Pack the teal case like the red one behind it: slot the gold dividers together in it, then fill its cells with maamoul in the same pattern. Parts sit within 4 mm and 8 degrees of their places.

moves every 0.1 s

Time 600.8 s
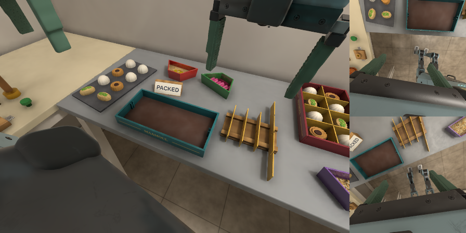C547 R527533303500600500581499442110e576494246 L446522317501600500582499442110e380487282

hold
Re501504502
Re503511506
Re504515508
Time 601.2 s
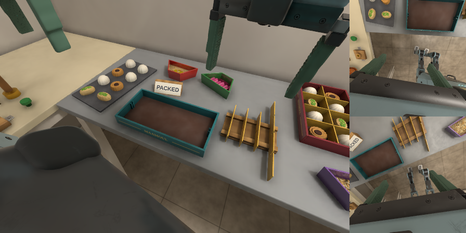C547 R527533303500600500581500442110e576496247 L446522317501600500582499442110e380487282

hold
hold
hold
B500499498
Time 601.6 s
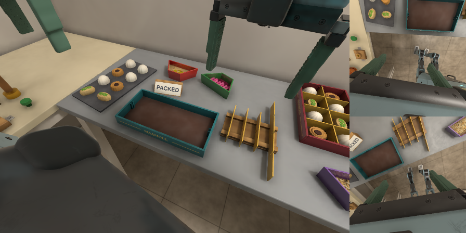C547 R527533303500600500581499442110e577499248 L446522317501600500582499442110e380487282

B501496488
B502490472
B502484455
B503479442
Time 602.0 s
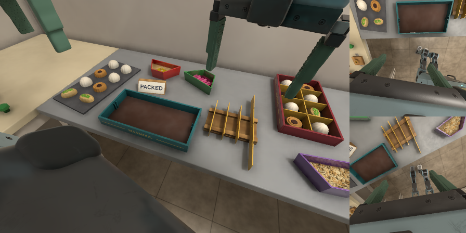C547 R528533303501600500581499442110e575499250 L446522317501600499581499442110e378487280

B503476435
B503476433
B503478438
B503481448
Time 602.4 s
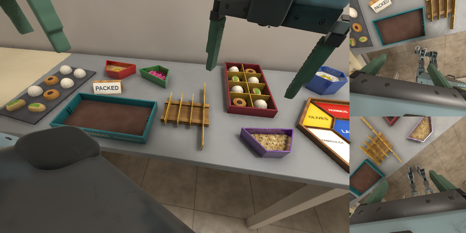C547 R527533303500600500581500442110e575499250 L446522317500600500582499442110e377487280

B502486462
B501493479
hold
hold
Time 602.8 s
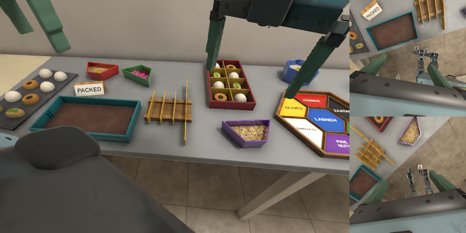C547 R527533303500600500582500442110e577499248 L446522316500600500582500442110e380487282

hold
hold
hold
hold
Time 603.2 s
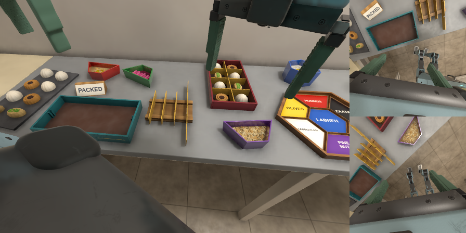C547 R527533303500600500581499442110e577499248 L446522317501600500582499442110e380487282

hold
R509500493 L507506504500498500460
R519500484 L515513507500496500460
R531500475 L525521511500495500460
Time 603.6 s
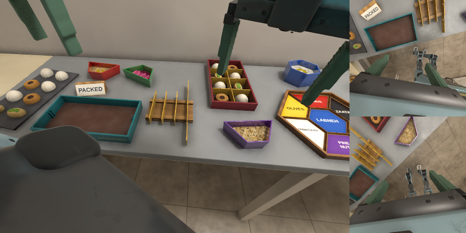C547 R533533299501600500582499442110e582499246 L451526319501600500584499445088e382485283

R538500469 L531526515500493500460e522490522
R542500466 L534530517500492500460e526492528
R543500466 L536531518500491500460e528495531
R543500465 L536531518501491500469e529499533
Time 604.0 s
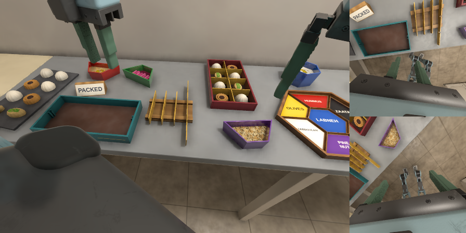C547 R549533286500600500581500442110e599501232 L463537325500600499589500455038e393481294

R542500465 L536531518501491499500e529504534
R542500465500500500500 L536530518500492499500e530507534
R542500465e527509457 L536531518500491499500e533508533
R542500466e522504453 L536531518501491499500e533512532
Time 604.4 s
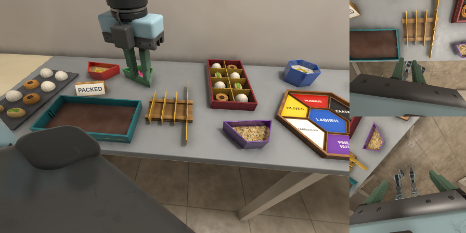C547 R569533269500600500582500442110e612505214 L481552334500600499595500469021e407483309

R542499465e518502450 L536530518501491500500e532518534
R542499465e516507453 L535530518500492500500e532522532
R542500465e514513455 L536531518500491499500e534522528
R542501466e511516458 L536531518501491499500e533525526
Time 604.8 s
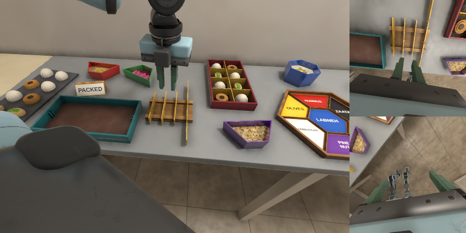C547 R588533254500600500582500442110e620508193 L497566342500600499598500482021e422492323

R542500466e508516459 L535531517501492499500e532531526
R541500466e505514460 L531533516501493500500e528535524
R539500468e500508459 L525535514500493500500e524533519
R531500475e497502466 L517530509e516527513
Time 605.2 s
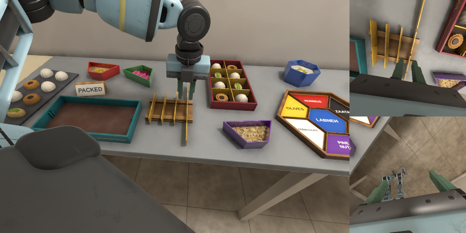C547 R605533240499600500581501442110e622514175 L509580348499600499600501492021e435506333

R521499482e496500477 L508521504501498499500e506520509
R510499491e498499488 L502511502e500511504
hold
L500500500
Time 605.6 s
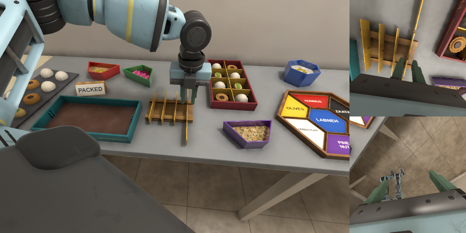C547 R609533236500600500582500442110e621514169 L510584349500600500600500493021e437511335

hold
R501500500
hold
R500500500
hold
L500501500
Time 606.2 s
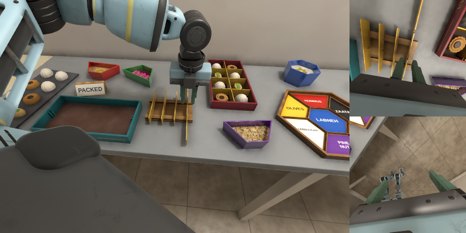C547 R609533236500600500581500442110e621514169 L510584349500600500600500493021e436511335

L500509501
L500517502
L500520502499500500500
L500517500
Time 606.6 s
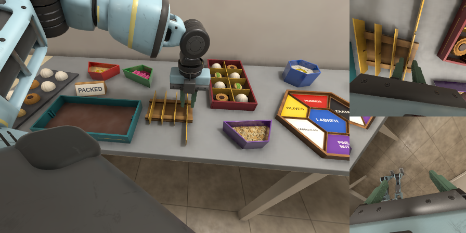C547 R609533236500600500581500442110e621514169 L510590350500600500600500493021e438514336

L499510499
L500503500
hold
hold
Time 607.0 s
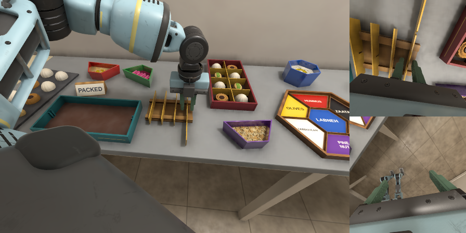C547 R609533236500600500581500442110e621514169 L510593350500600500600500493021e438515336

L500500500500500500478
hold
hold
hold
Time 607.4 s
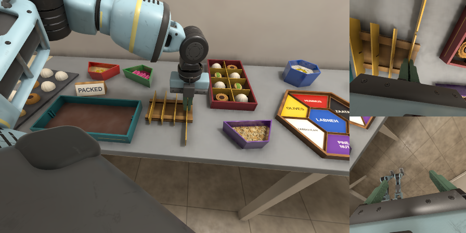C547 R609533236500600500581500442110e621514169 L510593350500600500600500493001e438515336

hold
hold
L500490500
L500477500500499500500
L497464500500497500500
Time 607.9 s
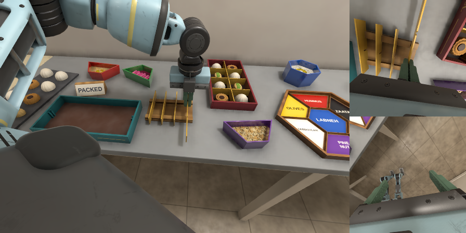C547 R609533236500600500581500442110e621514169 L510588350500600500600500493001e437512335

L491459499500495501500
L481469497500490500500
L472484496500485500500e471496495
L468495496500482500500
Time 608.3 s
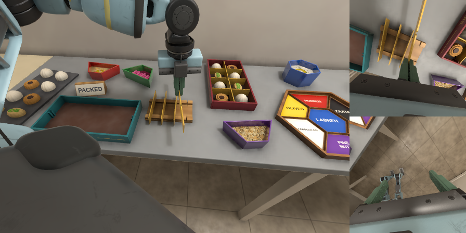C547 R609533236500600500581500442110e621514169 L501575348500600500599500511001e428507333

L468499496500482501500
L468500496500482501500
L468500496500482500500
L467500496500482500500
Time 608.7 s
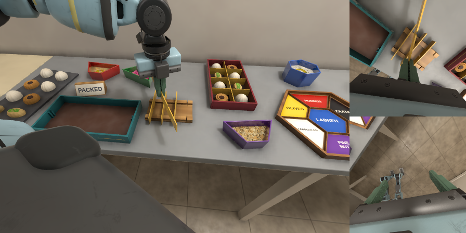C547 R609533236500600500581500442110e621514169 L488575347500600500594500535001e414508330

L468500496500482500500
L468499496500482500500
L468499495500482500500
L468500495500482501500e469518489
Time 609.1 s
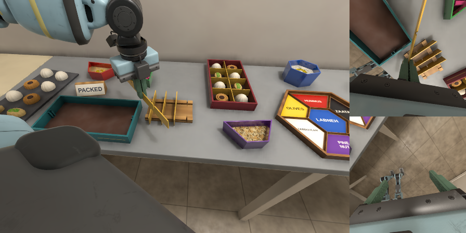C547 R609533236500600500581500442110e621514169 L474575345500600500581500559001e400512325

L468500496500482500500
L468500497500482500500
L468500496500482500500
L468500496500482501500
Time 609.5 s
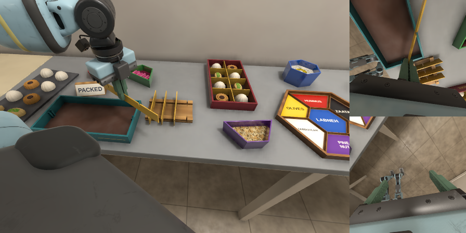C547 R609533236500600500581500442110e621514169 L458575343500600501559499581001e387522319

L468500496500482501500
L468500496500482500500
L468500496500482500500
L468500497500482501500
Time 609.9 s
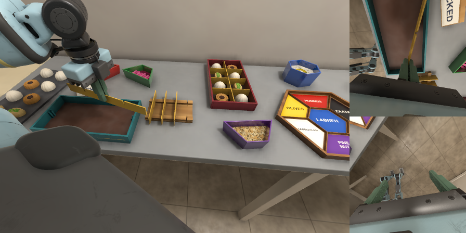C547 R609533236500600500581500442110e621514169 L444575341500600501535499594001e377536311

L468501497500482501500
L470506496500484500500
L472513496500485500500
L480518498500489501500e492521483
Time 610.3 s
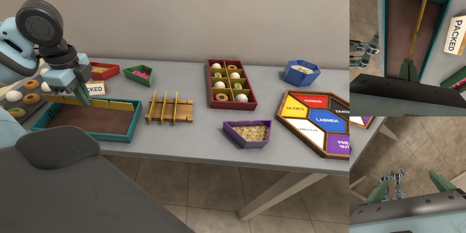C547 R609533236500600500581500442110e621514169 L432579339500600500512500599001e372553303

L490518499500495501500e494507488
L497511499e497501494
L500504500e500500499
L500501500500500500500e500499500
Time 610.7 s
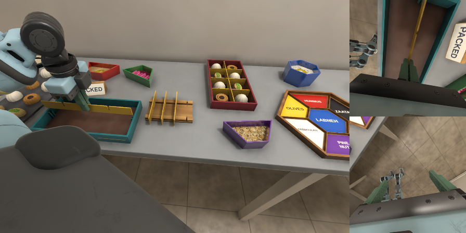C547 R609533236500600500581500442110e621514169 L430583339499600500510500600001e370555299

hold
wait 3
L500501501
L500503501499499499500
L500505500
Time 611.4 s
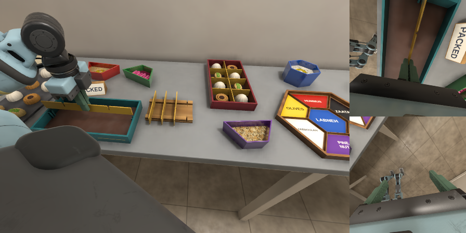C547 R609533236500600500581500442110e621514169 L430584339500600500509500600001e370555299

L500505499
L500505500
L500506500
L500506500
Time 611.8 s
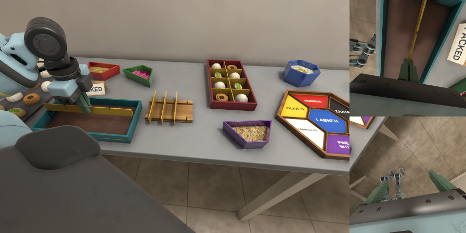C547 R609533236500600500581500442110e621514169 L430586339500600499509501600001e370556299

L500505500
L500505500
L500506499
L500506499
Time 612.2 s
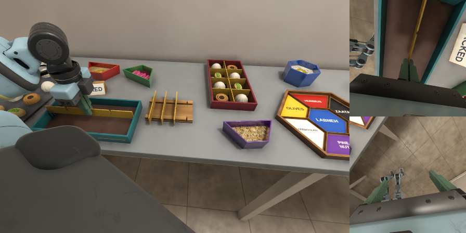C547 R609533236500600500581500442110e621514169 L430589339500600499509501600001e369557298

L500505500
L500505500
L500505500
L500505500
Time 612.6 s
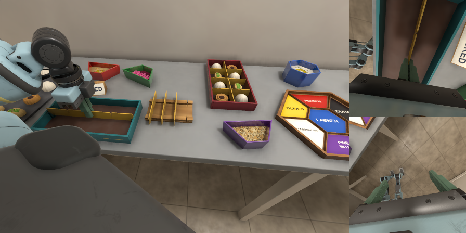C547 R609533236500600500581500442110e621514169 L430591339500600499509501600001e369557297

L500505500
L500505500
L500505500
L500504500
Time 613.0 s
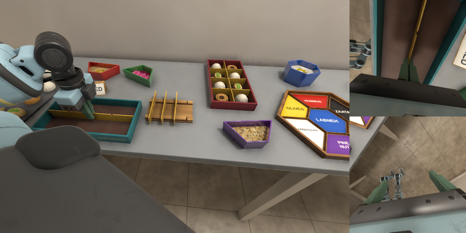C547 R609533236500600500581500442110e621514169 L430593339500600499509501600001e369558297

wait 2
L500500500
hold
L500500500500500500520
hold
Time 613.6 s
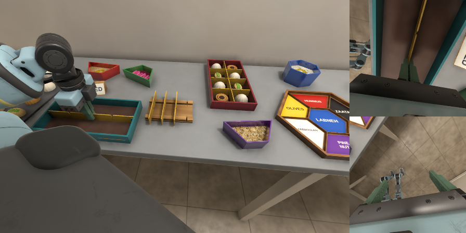C547 R609533236500600500581500442110e621514169 L430594339500600499509501600004e369558296

hold
hold
hold
hold
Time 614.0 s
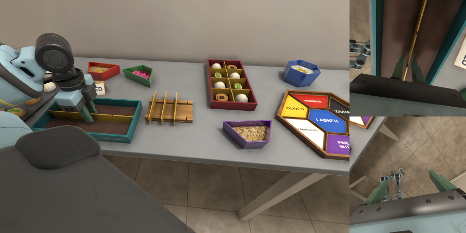C547 R609533236500600500581500442110e621514169 L430594339500600499509501600021e369558296

L500496500
L500491500
L500484500
L502478500500502500500
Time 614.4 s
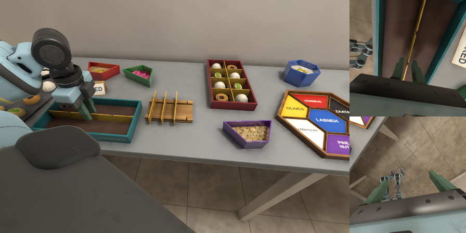C547 R609533236500600500581500442110e621514169 L430591339500600499509501600021e369557297

L509473502500508500500
L517472503500515500500
L525481504500522500500
L531493504500527500500
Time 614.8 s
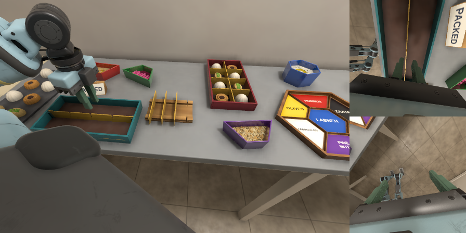C547 R609533236500600500581500442110e621514169 L437579340500600500529500596021e372548305

L533499505500530500500
L533501505500530500500
L533501505500530499500
L533500505500530499500e523469519
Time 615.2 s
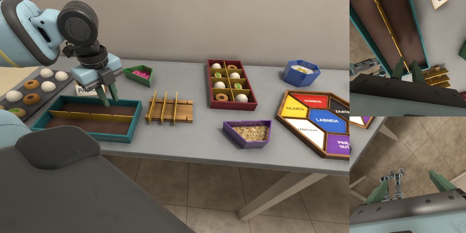C547 R609533236500600500581500442110e621514169 L450579342500600500563500577021e380531314

L533500505500531500500e526472519
L533500505500530500500
L534500505500530499500
L533502505500530499500
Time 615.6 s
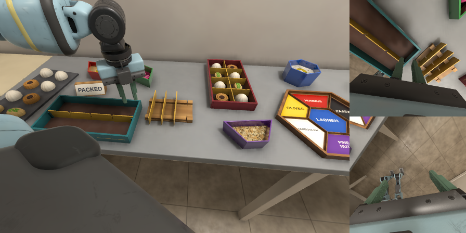C547 R609533236500600500581500442110e621514169 L466578345500600500593500536021e393519322

L532506505500529500500
L530510505501528500500
L522514503500520499500
L513516501500512499500
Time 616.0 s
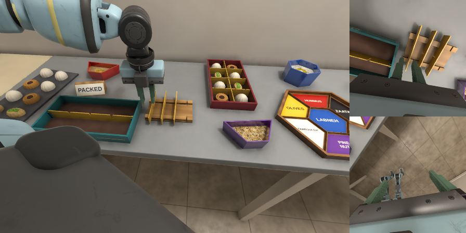C547 R609533236500600500581500442110e621514169 L478583347500600500600500498021e405514328

L505511500
hold
L500500500500500500500
hold
hold
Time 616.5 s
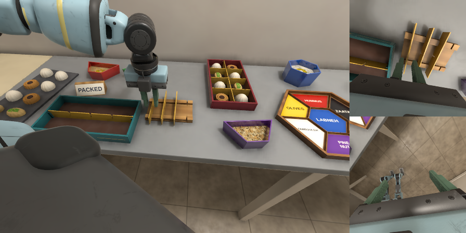C547 R609533236500600500581500442110e621514169 L480585347500600500600500493021e407514329

hold
L499508502e500506502
L499515503e501507503
L499517502e502507503
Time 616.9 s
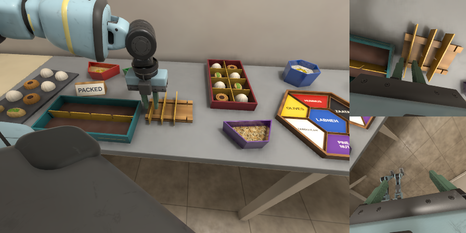C547 R609533236500600500581500442110e621514169 L480590348500600500600500494021e407516330

L500515500
L500509499501500500500
hold
hold
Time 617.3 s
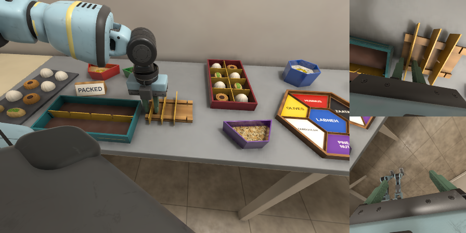C547 R609533236500600500581500442110e621514169 L480593347500600501600500494021e407517330

hold
L500500500500500500478
hold
hold
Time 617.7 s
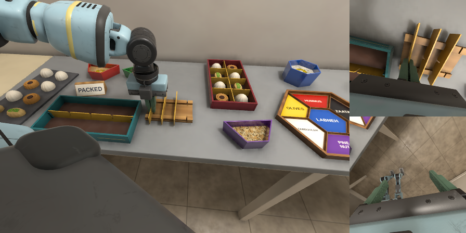C547 R609533236500600500581500442110e621514169 L480593347500600501600500494002e407517330

hold
hold
hold
L500489501
L499476501
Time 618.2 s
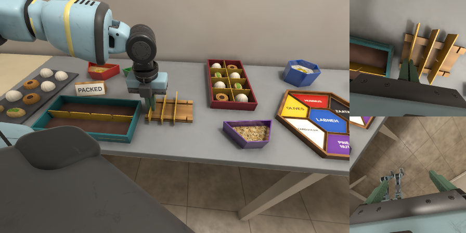C547 R609533236500600500581500442110e621514169 L480589348500600501600500493001e407517330

L496464500
L489459498
L473469496
L457485493
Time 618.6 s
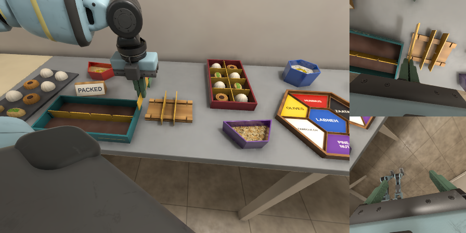C547 R609533236500600500581500442110e621514169 L474576347501600501600499493001e399514325

L449496492
L447499492499501501500
L447500492
L447501492
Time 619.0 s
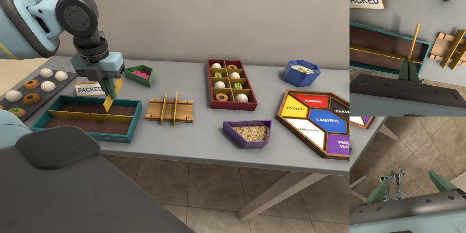C547 R609533236500600500581500442110e621514169 L449575342501600500600499492001e380530314

L447501492
L448500492500501501500e480551470
L454500493e484537471
L460501493e485519472
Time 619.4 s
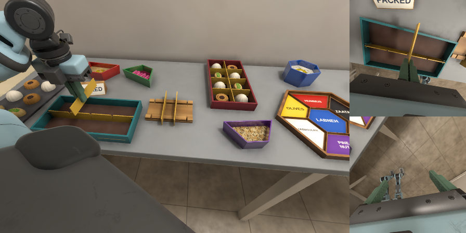C547 R609533236500600500581500442110e621514169 L428575339501600500600499491001e371552301

L463502494e484506471
L463508495e485504469
L466514495e487509468
L477519497e491506475
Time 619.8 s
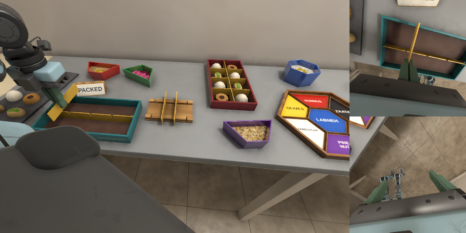C547 R609533236500600500581500442110e621514169 L413579337501600500600499491001e364556288

L489519498e495499485
L497511499e497497493
L500503500500501500500
hold
